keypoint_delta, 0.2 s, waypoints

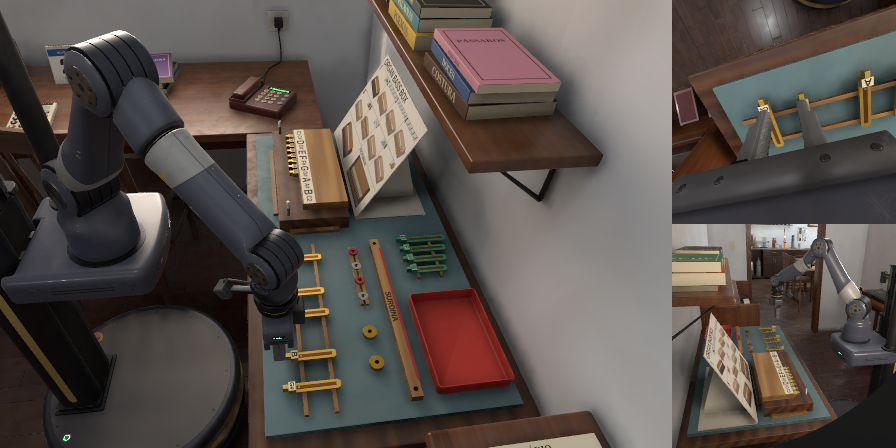R -72 716 452, -1 100 0, -14 0 99, 32. Base. Camera 830, 3 68 73, 100 -4 0

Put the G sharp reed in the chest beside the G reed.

R501534459502500498502500498 B500501500
